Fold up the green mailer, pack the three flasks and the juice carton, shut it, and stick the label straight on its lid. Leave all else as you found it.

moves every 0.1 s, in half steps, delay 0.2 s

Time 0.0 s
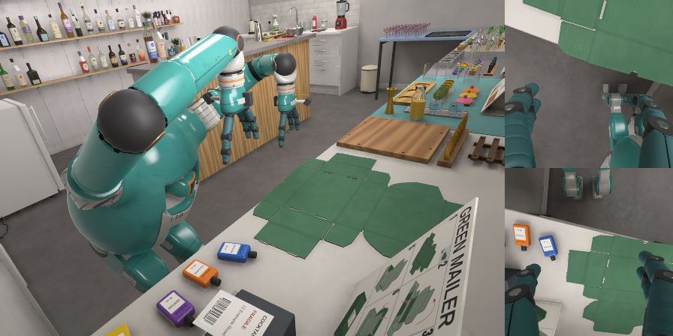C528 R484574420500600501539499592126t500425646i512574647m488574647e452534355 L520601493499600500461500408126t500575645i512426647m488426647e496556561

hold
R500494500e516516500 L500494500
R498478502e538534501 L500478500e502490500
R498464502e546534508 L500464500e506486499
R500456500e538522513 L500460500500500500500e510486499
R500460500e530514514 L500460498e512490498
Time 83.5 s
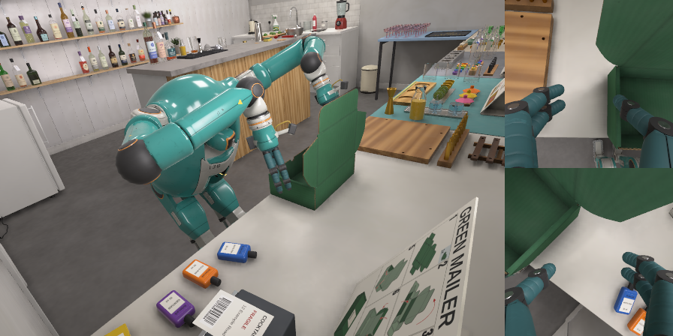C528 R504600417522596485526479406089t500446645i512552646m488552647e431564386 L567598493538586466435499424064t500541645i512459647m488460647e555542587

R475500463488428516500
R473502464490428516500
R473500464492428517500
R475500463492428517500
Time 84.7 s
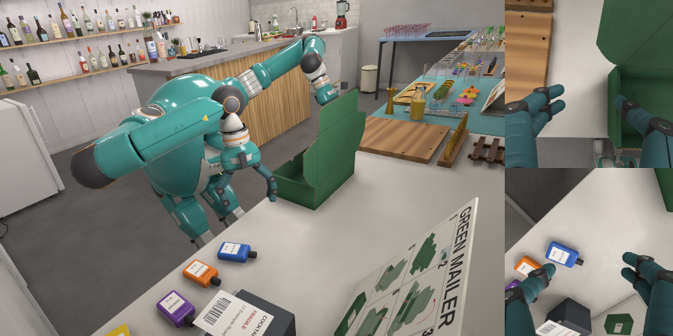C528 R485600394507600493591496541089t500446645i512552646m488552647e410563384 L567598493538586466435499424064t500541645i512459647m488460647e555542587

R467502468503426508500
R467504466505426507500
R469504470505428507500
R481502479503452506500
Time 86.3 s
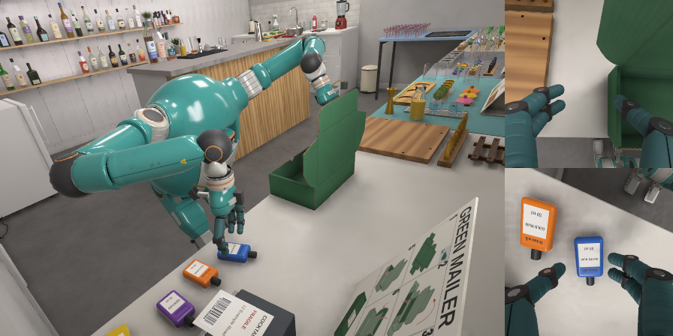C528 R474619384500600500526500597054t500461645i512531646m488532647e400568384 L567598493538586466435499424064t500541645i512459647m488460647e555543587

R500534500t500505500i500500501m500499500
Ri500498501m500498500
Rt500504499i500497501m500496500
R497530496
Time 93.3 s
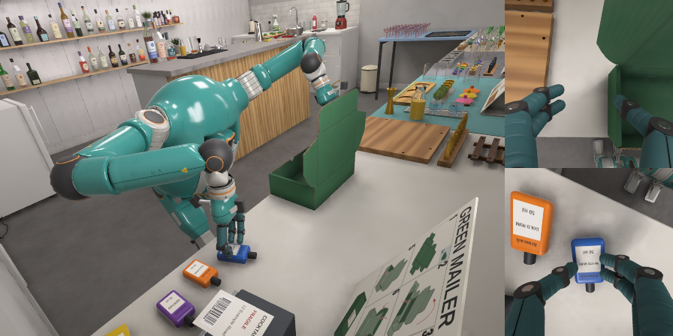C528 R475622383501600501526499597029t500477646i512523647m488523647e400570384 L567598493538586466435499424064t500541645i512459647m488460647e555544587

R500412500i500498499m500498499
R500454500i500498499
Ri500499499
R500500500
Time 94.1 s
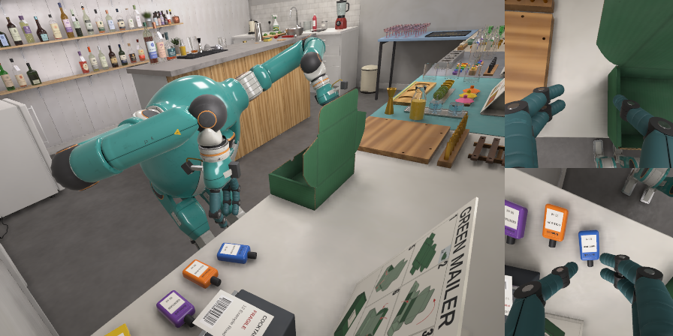C528 R474600383500600500527500596029t500476646i512523647m488523647e403564384 L567598494538586466435499424064t500541645i512459647m488460647e555544587

R500540500
R500536500
R500536500500498500500
R500536500
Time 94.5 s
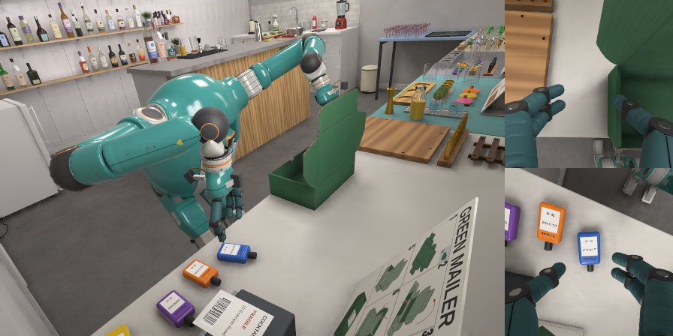C528 R475607383500600500527500596064t500459646i512540647m488539647e402564384 L567598493538586466435499424064t500541645i512459647m488460647e555542586

R500536500
R500536500
R500534500
R500534500
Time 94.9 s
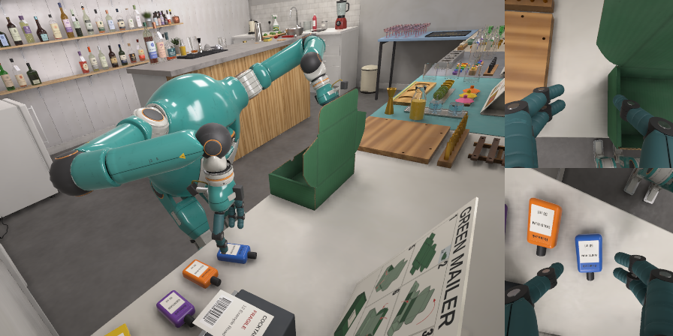C528 R475616383500600500526500597067t500457646i512542647m488541647e401568384 L567598493538586466435499424064t500541645i512459647m488460647e555542587

R500534500
R500534500
R500534500
R500530500
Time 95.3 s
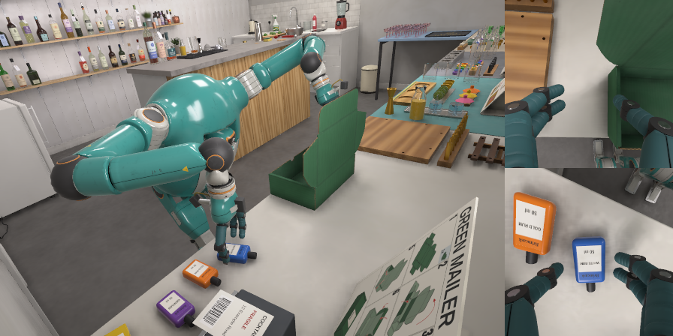C528 R475623383500600500526500597067t500457646i512542647m488541647e400570384 L567598493538586466435499424064t500541645i512459647m488460647e555542587

R500516500
hold
hold
Rt500505500i500494500m500494500
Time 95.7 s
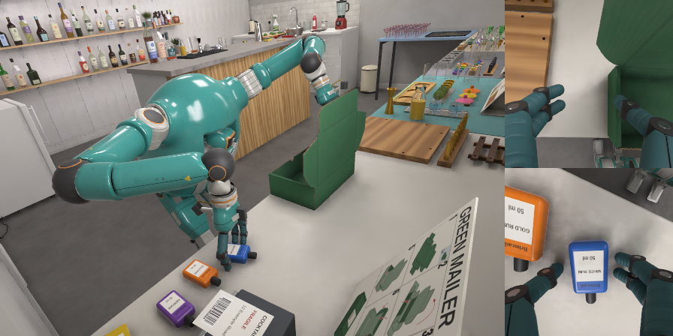C528 R475627383500600500526500597067t500457646i512542647m488541647e400572384 L567598493538586466435499424064t500541645i512459647m488460647e555542587

Rt500511500i500488500m500488500
Rt500512500i500488500
Rt500512500i500488500m500488500
Rt500502499i500498499m500498499
Rt500504498i500497499m500496499
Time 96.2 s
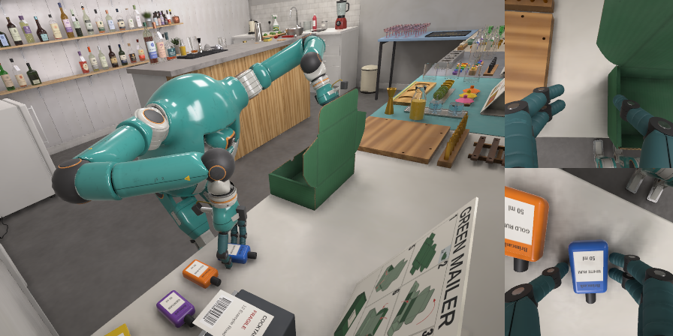C528 R475627383500600500526500597050t500466646i512533647m488533647e400572384 L567598493538586466435499424064t500541645i512459647m488460647e555542587

Rt500508497i500495498m500494498
Rt500510498i500494499
Ri500493499m500493499
hold
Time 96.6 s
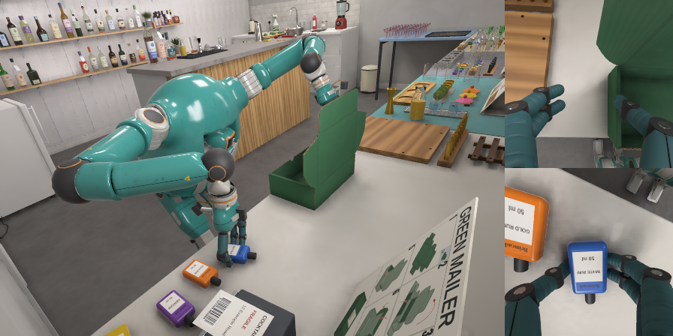C528 R475627383500600500526500597044t500469645i512530646m488530646e400572384 L567598493538586466435499424064t500541645i512459647m488460647e555542587

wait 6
R500484500
R500464500
R500434500
R500406500e506464501 Le500502500
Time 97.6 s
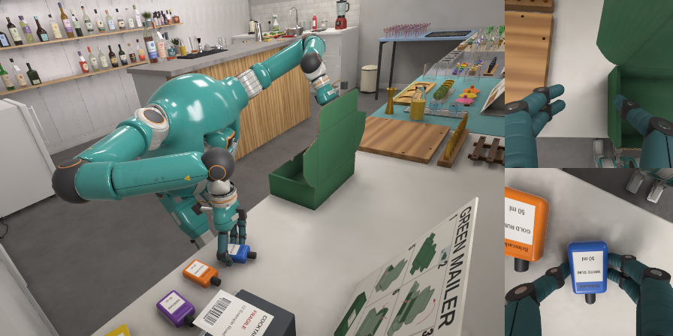C528 R475626383500600500526500597044t500469645i512530646m488530647e400571384 L567598493538586466435499424064t500541645i512459647m488460647e555542587

R502396500
R500402500
R500440500
hold
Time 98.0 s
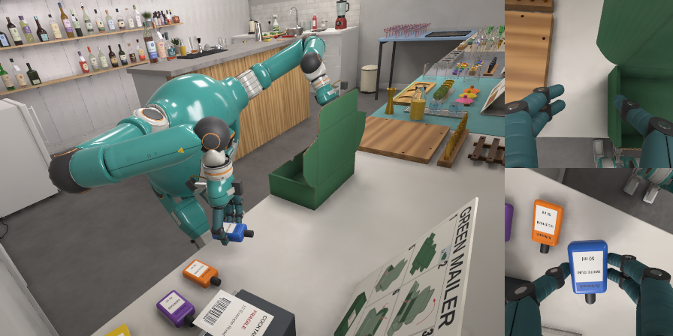C528 R475608383500600500526500597044t500469645i512530646m488530647e402565384 L567598493538586466435499424064t500541645i512459647m488460647e555542586

R500500498
hold
R505500507 L500500502
R531498546500506500500 L499494506502502502500
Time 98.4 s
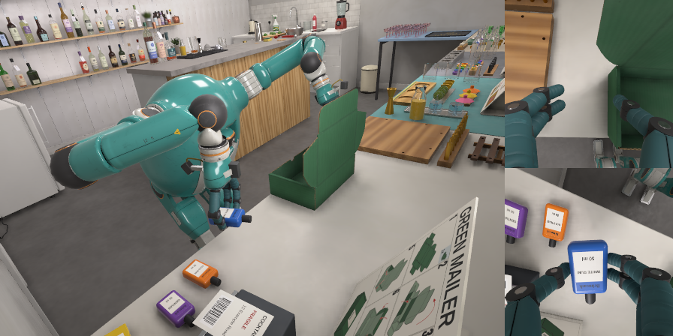C528 R474600383500600500526500597044t500469645i512530646m488530647e403563384 L567598493538586466435499424064t500541645i512459647m488460647e555542587

R557496585500512500500e566506495 L500490512
R567496603500514500500e579490499 L501492510
R570496605502516500500e585484504
R569496603502516500500e592482511
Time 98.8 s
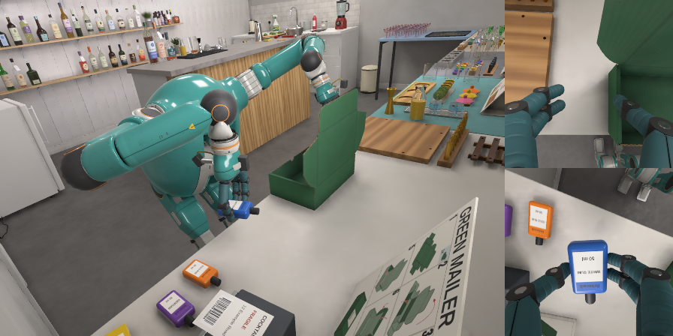C528 R483599396500600500531500595044t500469645i512530646m488530647e415563384 L567597495537587467434499425064t500541645i512459647m488460647e554542588

R571496601500516500500e598484518
R573496601500516498500e603488526
R573502599500516500500e602492534
R574500596500516500500e599478542 L500500500
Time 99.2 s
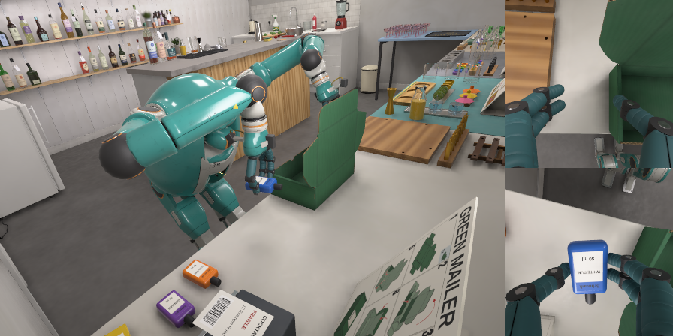C528 R496599416500600500541500591044t500469645i512530646m488530647e431560386 L567596495537587467434499425064t500541645i512459647m488460647e554542588

R578500596500516498500e595474553 Le498492500
R578506594500516498500e596488561
R580508594500516498500e593496569
R582506593502516498500e588496576
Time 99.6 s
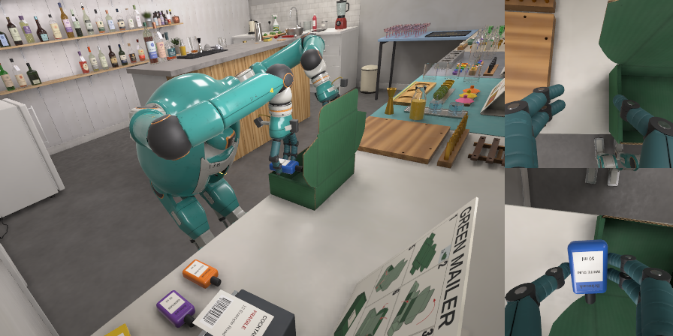C528 R513599438500600500552500585044t500469645i512530646m488530647e454556396 L567597495537587467434499425064t500541645i512459647m488460647e554542588

R582510589502514500500e578500582
R572524579500512498500
R559544562500510498500
R533564536
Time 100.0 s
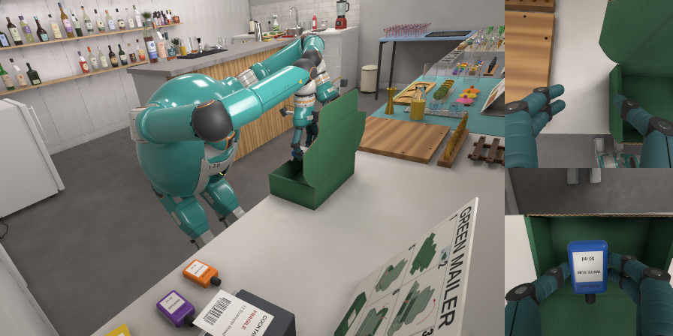C528 R533602460499600500563500578044t500469645i512530646m488530647e477556418 L567597495537587467434499425064t500541645i512459647m488460647e554542588

R512576510502502498500
R500574500
R498564500e501530496
R500550500
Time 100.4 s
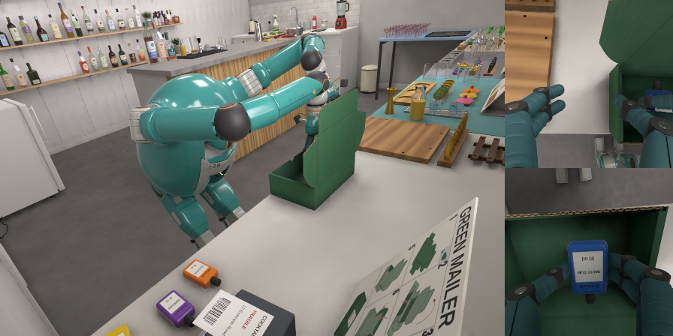C528 R540614467500600500566500575044t500469645i512530647m488530647e481563422 L567597495537587467434499425064t500541645i512459647m488460647e554542588

R500536500
R500518500
hold
hold
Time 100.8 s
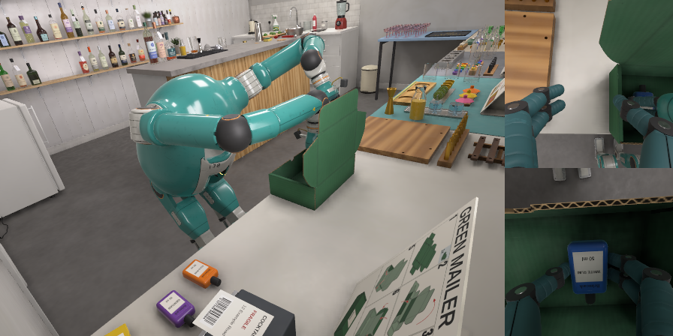C528 R540626467500600500566500575044t500469645i512530647m488530647e481568421 L567597495537587467434499425064t500541645i512459647m488460647e554542588

Rt500506499i500495499m500495499
R500496498t500502500i500498500m500498500
R500490500t500499500i500501500m500501500
R498478500t500498500i500502500m500502500
R500446500t500497500i500504500m500504500
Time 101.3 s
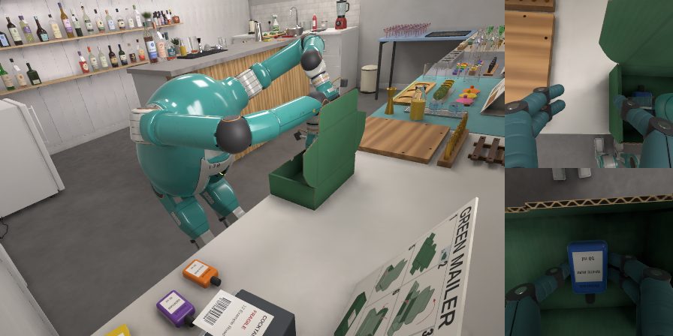C528 R540626467500600500566499575045t500468646i512530647m488530647e481569421 L567597495537587467434499425064t500541645i512459647m488460647e554542588

R500416498t500496500i500505500m500505500
R490408489t500489500i500511500m500512500
R478416473t500482500i500518500m500518500e481448482
R455446438t500484500i500516500m500516500
